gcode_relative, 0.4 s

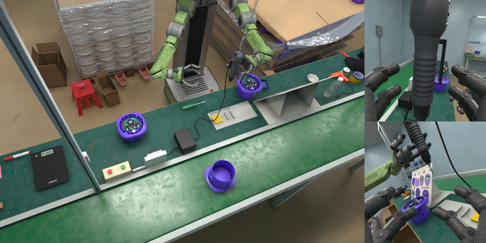R 502 -267 217, 53 84 10, 80 -46 -39, 86, tips 18 -51 147, 18 51 147, -18 21 147, -18 -21 147. L 619 -122 351, 24 -97 8, -97 -24 5, 77, tips 19 46 147, 18 -46 147, -18 -46 147, -18 45 146. Base. Camera 1423 -847 1400, -47 27 -84, 38 92 8

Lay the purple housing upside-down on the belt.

T1 G91 G1 X0.1 Y-0.3 Z-0.1 A0.0 B0.0 C0.0 S86.7
T2 G91 G1 X-5.9 Y23.4 Z0.0 A0.0 B0.0 C0.0 S77.0
